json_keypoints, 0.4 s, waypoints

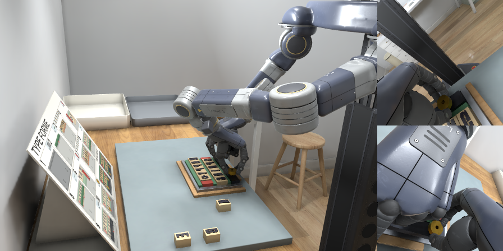R 397 -51 65, 7 -1 -100, 97 -24 7, 17, tips 14 30 124, 24 63 125, 6 60 125, -10 43 56, -22 42 51. L 396 49 64, -8 2 -100, 99 -11 -8, 16, tips 15 -29 124, 24 -60 126, 6 -59 125, -10 -43 56, -22 -42 51. Base. Camera 756 858 518, -25 -90 -35, -97 26 3
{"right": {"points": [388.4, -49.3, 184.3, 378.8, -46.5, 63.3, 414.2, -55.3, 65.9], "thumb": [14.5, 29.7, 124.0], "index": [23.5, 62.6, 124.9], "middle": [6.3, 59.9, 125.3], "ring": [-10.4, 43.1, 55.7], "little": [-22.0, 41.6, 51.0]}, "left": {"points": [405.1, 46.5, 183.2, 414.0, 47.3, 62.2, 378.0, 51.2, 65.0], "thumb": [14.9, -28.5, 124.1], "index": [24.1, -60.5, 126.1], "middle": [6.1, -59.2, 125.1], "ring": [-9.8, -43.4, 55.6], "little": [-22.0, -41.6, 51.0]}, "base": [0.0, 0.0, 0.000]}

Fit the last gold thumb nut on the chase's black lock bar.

{"right": {"points": [389.3, -49.1, 183.8, 387.0, -48.4, 63.3, 408.1, -53.6, 64.9], "thumb": [17.4, 47.3, 119.1], "index": [22.0, 54.3, 122.1], "middle": [5.9, 52.8, 122.3], "ring": [-10.6, 42.8, 55.8], "little": [-21.5, 41.6, 50.9]}, "left": {"points": [404.8, 46.2, 182.8, 407.1, 48.0, 62.4, 386.0, 51.9, 63.9], "thumb": [18.0, -47.2, 118.4], "index": [21.1, -44.7, 120.2], "middle": [6.1, -55.1, 123.4], "ring": [-9.9, -43.6, 55.5], "little": [-21.5, -41.3, 51.3]}, "base": [0.0, 0.1, 0.000]}
